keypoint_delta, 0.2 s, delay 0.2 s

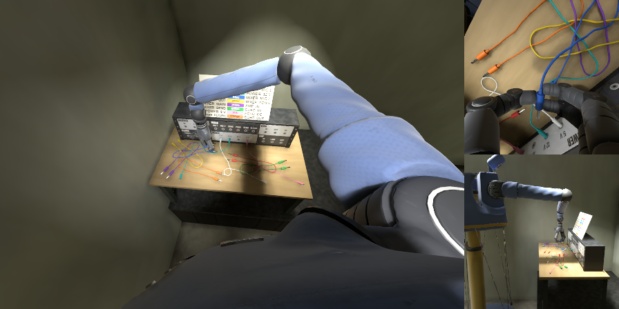R -146 757 630, 7 100 0, -55 4 84, 6, tips 0 -18 157, 15 9 160, -15 12 159. Head -19 53. Camera 862, 1 80 60, 100 -1 0

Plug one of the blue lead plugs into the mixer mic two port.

R555463486502500540493499511t500519489i500483490m500483490 E501500
